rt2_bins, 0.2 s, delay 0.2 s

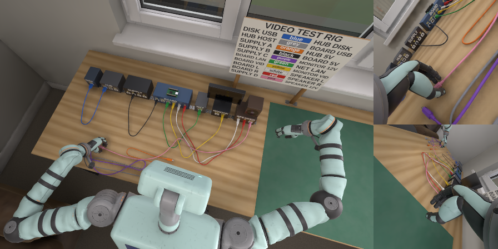R 597 -384 863, 6 0 -100, -1 100 0, 20, tips 13 23 104, 20 56 105, 6 56 106. L 338 441 772, 0 0 -100, -99 15 0, 20, tips 12 -23 105, 20 -56 105, 5 -56 105. Base. Camera 172 -54 1792, 36 11 -93, 27 -96 -1

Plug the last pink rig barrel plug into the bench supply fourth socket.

0 128 128 128 128 128 128 192 128 128 128 128 128 128 128 128 128 128 128 128 128 128 128 229 128 127 128 128 130 128 128 130 128 128 128 128
